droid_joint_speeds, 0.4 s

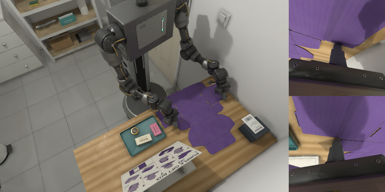R joints 7 -2 -13 98 -6 -77 3, 538 -135 755, 45 13 -88, -28 96 0, 0. L joints 15 6 0 88 -18 -70 19, 608 281 757, 52 0 -86, 0 100 0, 0. Torso joints 774. Base. Camera 778 -505 1851, -44 27 -86, 61 79 -6

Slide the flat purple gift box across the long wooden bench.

[0.05, 0.01, -0.04, -0.01, 0.03, -0.04, 0.02, 1.00, -0.01, -0.03, 0.09, 0.07, -0.07, -0.09, -0.01, 1.00, 0.000, 0.000, 0.000, 0.000]
